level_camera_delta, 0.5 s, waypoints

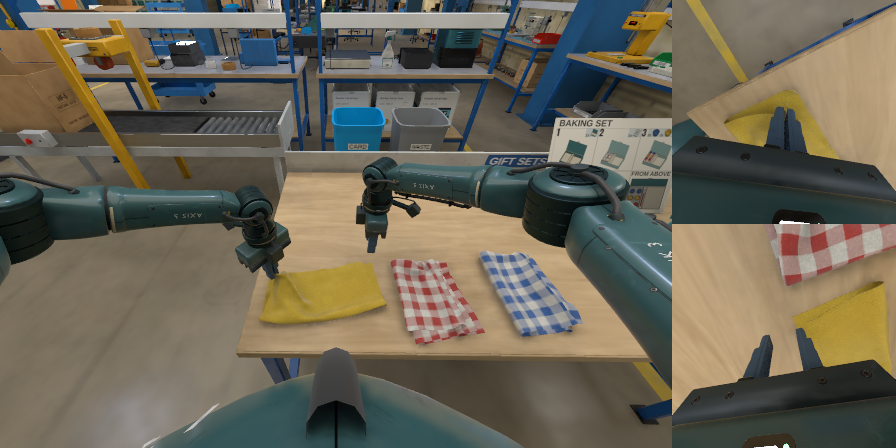R 93 490 455, -1 100 0, -5 0 -100, 34. L -157 506 370, 1 100 -1, 63 0 78, 3. Base. Head 0 43. Camera 556, 0 68 73, 100 0 0

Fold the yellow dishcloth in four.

R500500500 L503526515500500500502 B500500500 E500500
